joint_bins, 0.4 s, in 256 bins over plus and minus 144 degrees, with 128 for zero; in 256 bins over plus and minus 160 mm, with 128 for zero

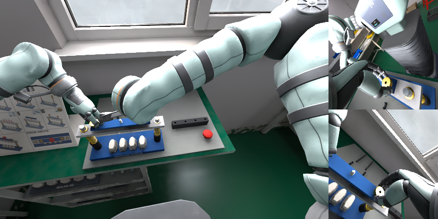R joints 117 37 -91 120 102 -103 151, 423 3 205, 0 -1 -100, 99 -14 0, 23, tips 14 22 105, 20 57 105, 6 57 105. L joints 74 65 -53 103 156 -102 -38, 422 168 204, 0 0 -100, 55 84 0, 23, tips 13 -22 105, 20 -57 105, 5 -57 105. Torso joints 230. Base. Head -9 41. Camera 150 -11 551, 64 -12 -76, -16 -99 2

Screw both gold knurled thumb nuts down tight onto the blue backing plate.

115 137 138 132 114 144 87 98 128 124 128 128 131 128 128 132 128 124 138 130 141 108 153 151 94 128 132 128 128 126 128 128 124 128 128 128 128 128 128 128
